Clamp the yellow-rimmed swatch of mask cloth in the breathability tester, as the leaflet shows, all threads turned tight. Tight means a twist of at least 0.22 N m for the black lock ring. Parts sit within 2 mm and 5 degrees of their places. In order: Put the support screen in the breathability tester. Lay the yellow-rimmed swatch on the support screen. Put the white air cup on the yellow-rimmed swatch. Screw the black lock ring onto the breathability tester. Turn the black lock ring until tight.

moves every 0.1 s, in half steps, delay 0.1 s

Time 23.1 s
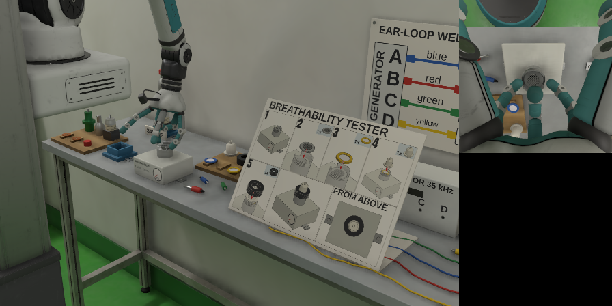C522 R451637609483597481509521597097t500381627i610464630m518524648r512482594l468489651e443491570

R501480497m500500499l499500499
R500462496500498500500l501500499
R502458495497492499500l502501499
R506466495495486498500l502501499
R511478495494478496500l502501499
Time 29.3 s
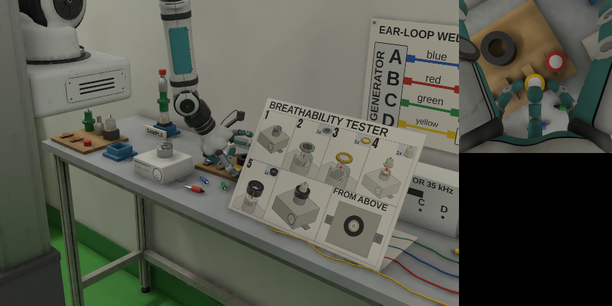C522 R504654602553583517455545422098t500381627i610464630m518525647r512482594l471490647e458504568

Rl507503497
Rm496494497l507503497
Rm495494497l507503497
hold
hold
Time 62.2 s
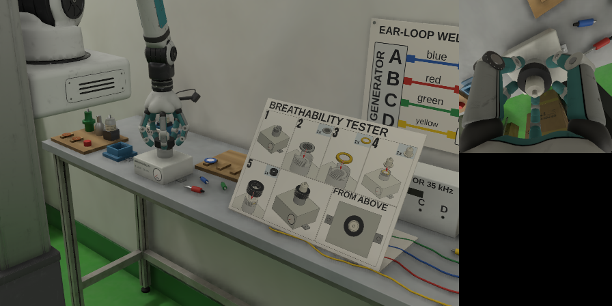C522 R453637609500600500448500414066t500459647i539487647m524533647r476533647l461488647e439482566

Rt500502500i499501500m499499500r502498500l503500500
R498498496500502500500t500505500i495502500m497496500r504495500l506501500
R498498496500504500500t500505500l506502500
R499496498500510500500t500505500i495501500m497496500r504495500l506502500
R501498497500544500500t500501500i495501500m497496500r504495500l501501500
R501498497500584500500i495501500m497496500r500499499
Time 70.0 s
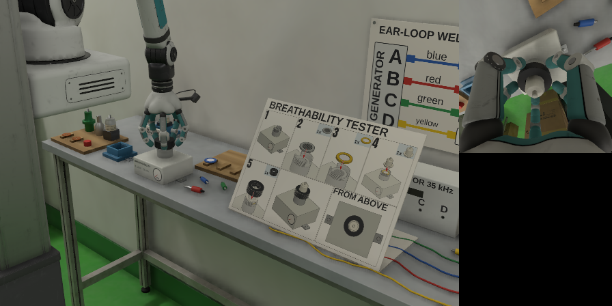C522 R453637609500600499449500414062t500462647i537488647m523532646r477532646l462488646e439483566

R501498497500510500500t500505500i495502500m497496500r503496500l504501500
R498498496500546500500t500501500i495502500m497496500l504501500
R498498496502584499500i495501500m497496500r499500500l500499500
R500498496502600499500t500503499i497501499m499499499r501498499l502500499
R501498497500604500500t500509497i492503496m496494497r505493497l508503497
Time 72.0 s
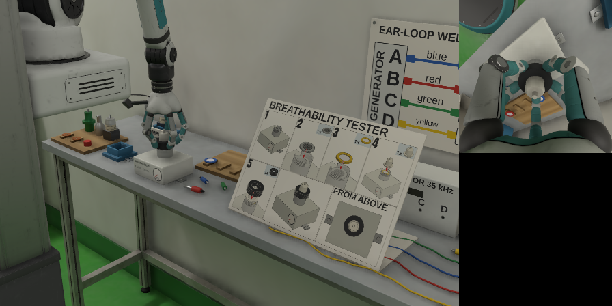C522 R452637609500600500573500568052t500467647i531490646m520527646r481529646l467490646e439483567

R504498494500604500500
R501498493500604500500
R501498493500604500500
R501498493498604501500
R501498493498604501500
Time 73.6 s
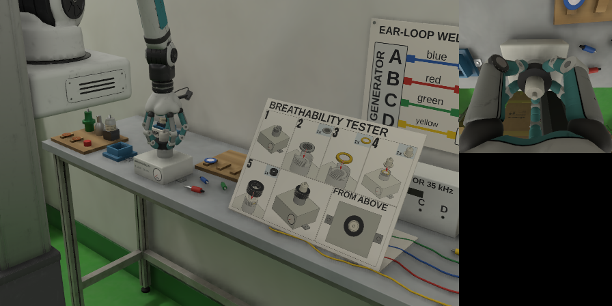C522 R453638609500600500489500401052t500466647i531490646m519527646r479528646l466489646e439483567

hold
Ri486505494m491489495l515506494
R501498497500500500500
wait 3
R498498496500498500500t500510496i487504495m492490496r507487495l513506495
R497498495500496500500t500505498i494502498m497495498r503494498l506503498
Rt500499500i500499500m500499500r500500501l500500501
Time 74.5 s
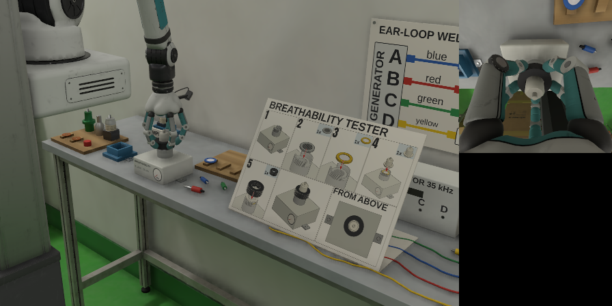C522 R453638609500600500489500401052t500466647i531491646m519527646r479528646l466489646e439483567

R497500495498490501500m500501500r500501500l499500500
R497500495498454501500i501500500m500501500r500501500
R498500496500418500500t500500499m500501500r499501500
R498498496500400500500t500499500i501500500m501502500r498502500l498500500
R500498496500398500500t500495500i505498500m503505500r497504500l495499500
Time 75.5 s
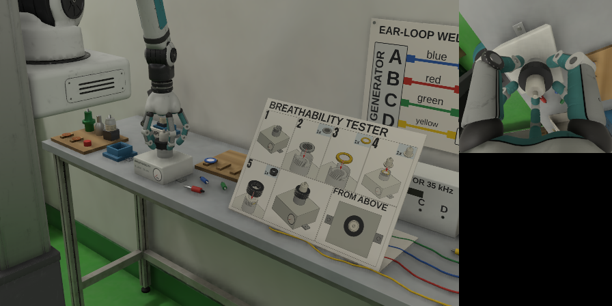C522 R453638609500600499593499463067t500458647i540487646m524533646r476533647l460487647e439483567

R501498497502400499500
R501498497502398499500
R499496498500398500500
R499496498500400500500
R501498497500400500500
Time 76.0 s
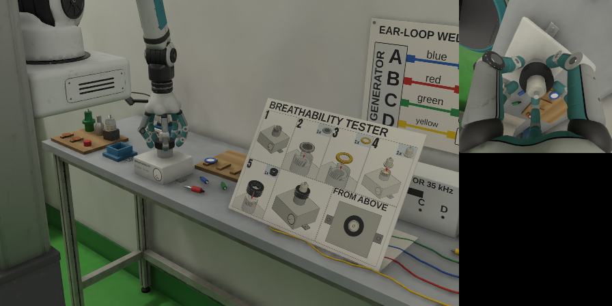C522 R453638609500600500588500547066t500459647i539487647m524533646r476533647l461487647e439483567

R501498497500400500500
R501498497500400500500
R499498498500398500500
R499498498500398500500
R501498497500400500500
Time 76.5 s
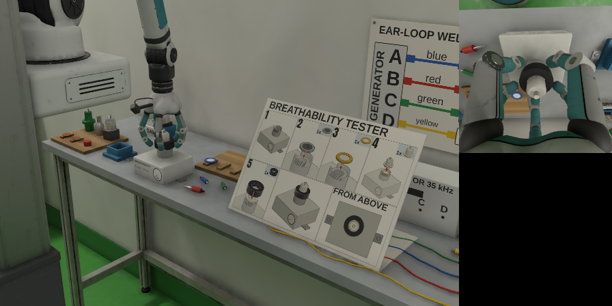C522 R453638609500600500503500600066t500459647i539487647m524533646r476533647l461487647e439483567

R500498496500406500500
R500498496500442500500
R499498498500480500500
hold
hold
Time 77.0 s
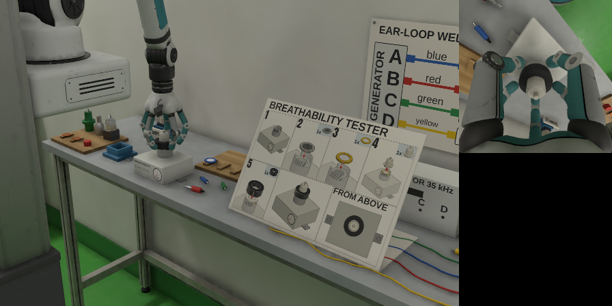C522 R453638609500600500442500582066t500459647i539487647m524533646r476533647l461487647e439483567

Rt500502500i499501500m499499500r501498500l502501500
R501498497500502500500t500506500i495502500m497496500r503496500l505502500
R501498497500504500500r503496500l505502500
R501498497502510499500t500506500i495501500m497496500r503496500l505502500
R500498496502544499500t500506500i495501500m497496500r503496500l505502500
R500498496500580500500t500501500i495501500m500499500r500500499l505502500
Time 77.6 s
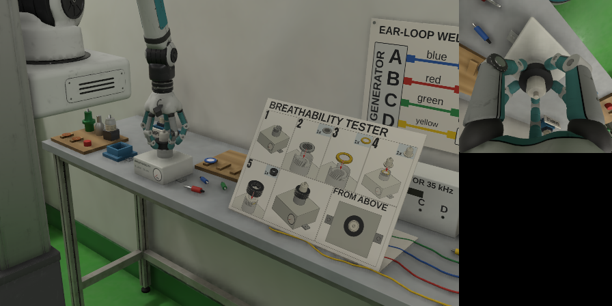C522 R453638609500600500445500584056t500465647i535489647m522530647r479529647l466489647e439483567

R501498497500596500500t500503499i497501499m498497499r502496499l504501499
R499498498500598500500t500507497i492503496m494492496r506490496l509502496
R499498498500600500500t500511496i486505494m490487494r509486494l514503494
R501498497500600500500t500512495i485505493m489487493r510485493l515504493
R501498497500600500500i485505494m489487494r510486494
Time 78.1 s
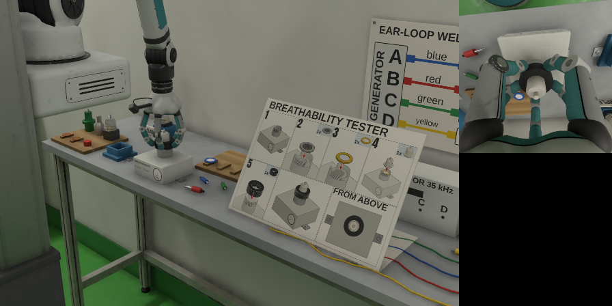C522 R453638609500600500528500596053t500467647i533489646m521528646r480528647l468490647e439483567

R501498497500600500500r509487494l514504494
R501498497502598499500
R501498497502598499500
R501498497500600500500
R503498496500596500500
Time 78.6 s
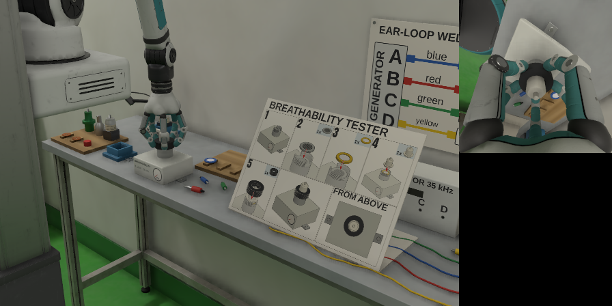C522 R452638609500600500594500534053t500467646i533489646m521528646r480528646l468490646e439483567

R503498496500580500500
R502498495500562500500
R502498495500554500500
R502498495500552500500
R502498495500552500500
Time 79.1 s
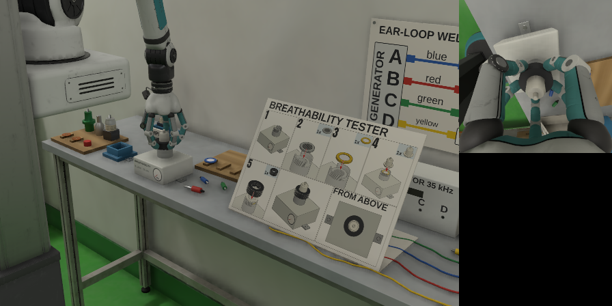C522 R452638609500600500593500464052t500466647i533489646m521528646r480527646l468489646e439483567

R502498495500552500500m490489495r510488495
R502498495500552500500
R502498495500552500500
R502498495499554498500
R502498495499554498500
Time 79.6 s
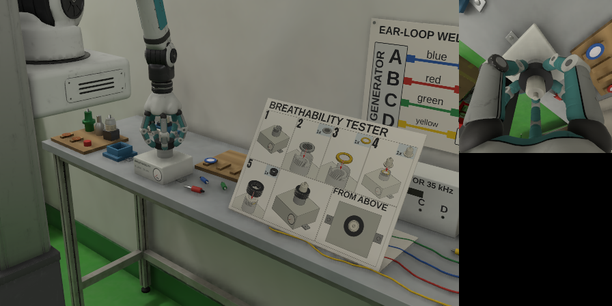C522 R452638609500600500565500424052t500466647i532488646m521527646r481528646l468490646e439483567

R502498495500552500500i486508494r508487494
R502498495500552500500m488491494r507487494l515502494
R502498495500554500500
R502498495500556500500i487511494m486493494r505486494l516500494
R502498495500556500500i488513494m485494495r503485495l516498494
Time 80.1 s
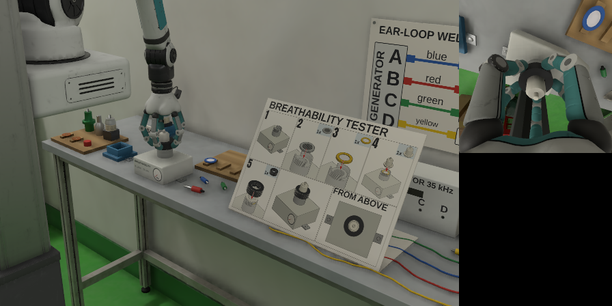C522 R452638609500600500522500402052t500466647i531485646m523525646r483529646l467493646e439483567

R502498495500552500500i489514494m484495495r502484494l517496494
R501498497500480500500m483496495r500483494l518494494
Ri490515495r498481495
R498498496
Ri490508496m490492496r505484495l518501494
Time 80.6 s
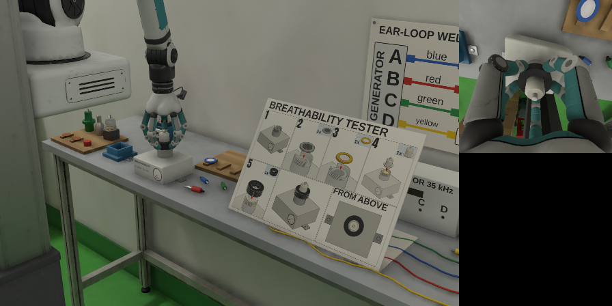C522 R453638609500600500512500401052t500467646i531491645m519528646r480528646l467488646e439483567

hold
R499498498500500500500i490506496r506483494l518502494
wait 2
Rr505483494l519503493
Rt500507498i494503498m494495498r504490497l512502497
R496498497t500501500i499501500m499499500r501498500l502500500
R496498495502504499500t500499500i501500500m500501500r499500500l500499500
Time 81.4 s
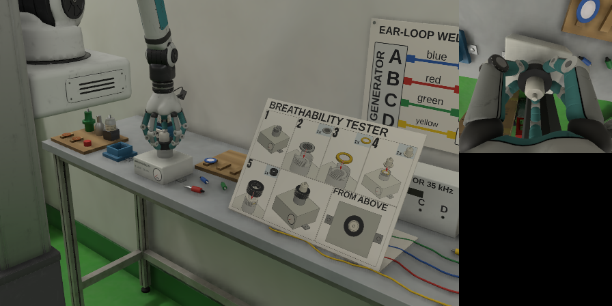C522 R453638609500600500512500401053t500466647i531491646m519528646r479529647l466489647e439483567

Rr499500500l500499500
Rt500499499i500500499m499501499l499499499
Ri500500499m500501500r499500500
Rt500496500i503500500m501503500r497503500l496499500
R498498496t500492500i508498500m505507500r495506499l493498500
Rt500490500i512496500m507509500r494508499l491498500
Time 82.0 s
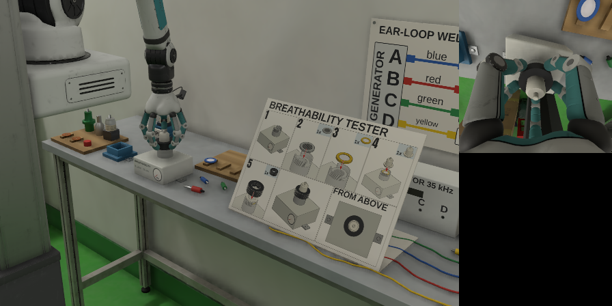C522 R452638609500600500511500401058t500463646i534489646m521530646r478531647l464488646e439483567

Ri509496500m505506500r496505499
Ri504498500r498503500
Rm501500500
hold
hold
R499494498
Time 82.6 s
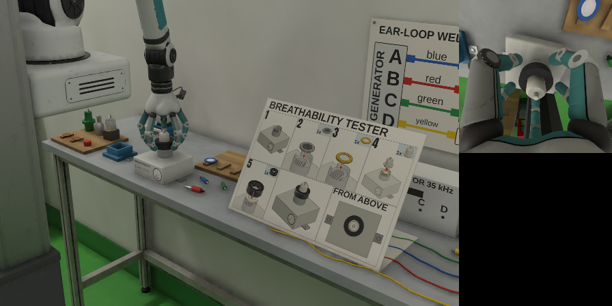C522 R452638609500600500511500401077t500454646i545486646m527538646r473538646l455486646e439483567

R499486498
R501472497
R501456497504500498500
R499442494510500497500
R497432488520500495500
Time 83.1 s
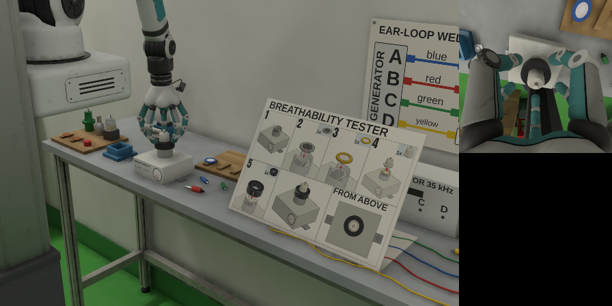C522 R452631609501600502511502401077t500454646i545486646m527538646r473538646l455486646e438479564

R495428480527500491500
R493428477531500490500
R492434475531500491500
R493448472529500491500
R495464476522500491500
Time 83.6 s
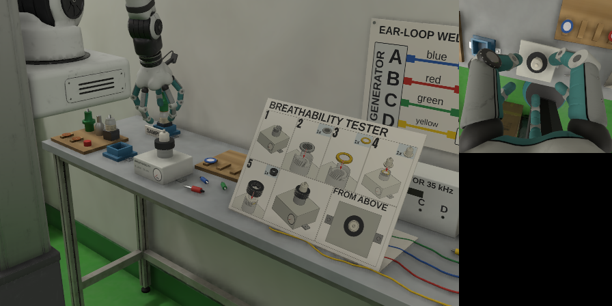C522 R451612605509595528512527405077t500454646i545486646m527538646r473538646l455486646e433461549

R496476482517498494500
R497486488510500497500
R499494494504500500500
hold
hold
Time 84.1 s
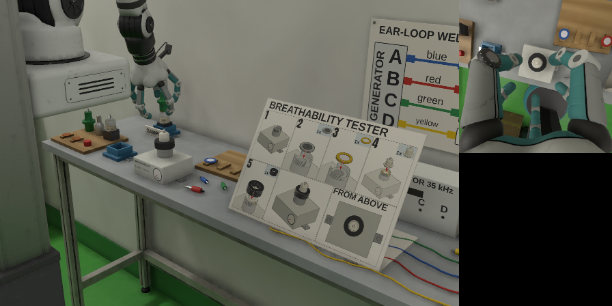C522 R450608602512591539514537408077t500454646i545486646m527538646r473538646l455486646e431456543

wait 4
R503500496
hold
R500498496
hold
hold
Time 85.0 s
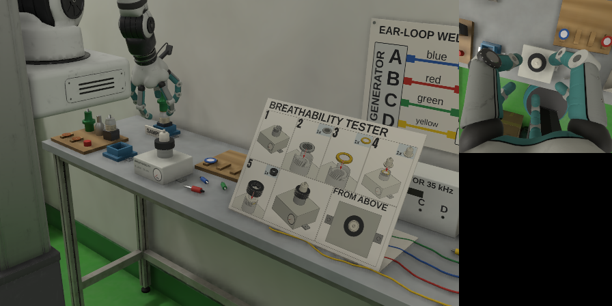C522 R450608602512591539514537408077t500454646i545486646m527538646r473538646l455486646e432456543

hold
hold
hold
hold
hold
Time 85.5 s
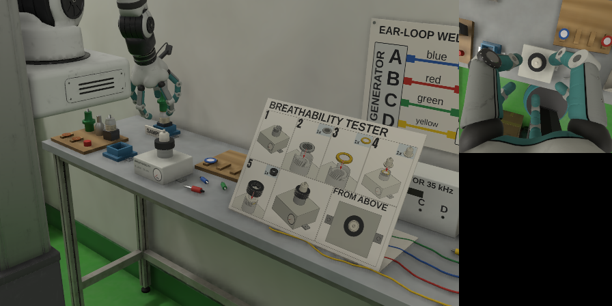C522 R450608602512591539514537408077t500454646i545486646m527538646r473538646l455486646e431456543

hold
hold
hold
hold
hold
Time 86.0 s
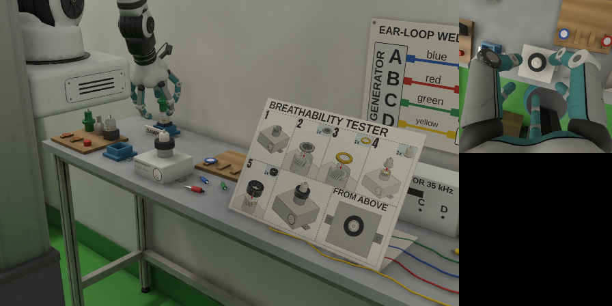C522 R450608602512591539514537408077t500454646i545486646m527538646r473538646l455486646e431456543

done
